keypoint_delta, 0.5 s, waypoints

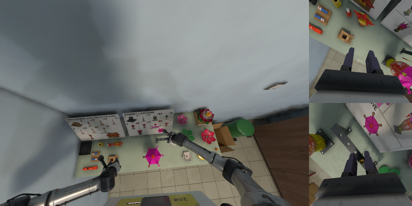R 122 935 84, -34 93 15, 40 0 92, 22. L -279 818 -89, -18 91 37, 90 0 45, 34. Base. Camera 1058, 0 91 40, 100 0 0

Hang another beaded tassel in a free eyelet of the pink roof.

R500507499505500514496499490 L500500500 B500500500
